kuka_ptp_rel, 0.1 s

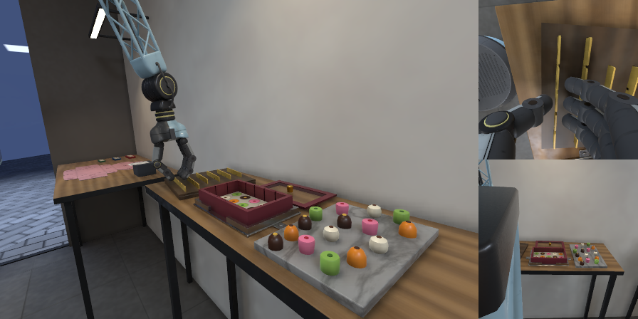R joints -2 30 2 128 -7 18 25, 584 24 55, 8 -2 -100, 96 -27 8, 14, tips 0 -20 176, 30 17 178, 0 17 178, -30 17 178. Torso joints 570. Camera 221 -690 232, 66 73 -18, 73 -68 -6

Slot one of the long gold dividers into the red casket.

PTP_REL {A1 0.06, A2 0.43, A3 -0.10, A4 0.09, A5 -0.05, A6 -0.53, A7 -0.08}
GRIP(12.6)
SET_thumb({thumb_x 0.0, thumb_y 2.5, thumb_z 0.5})
SET_index({index_x 0.0, index_y -1.2, index_z 0.1})
SET_middle({middle_x 0.0, middle_y -1.2, middle_z 0.1})
SET_ring({ring_x 0.0, ring_y -1.2, ring_z 0.1})
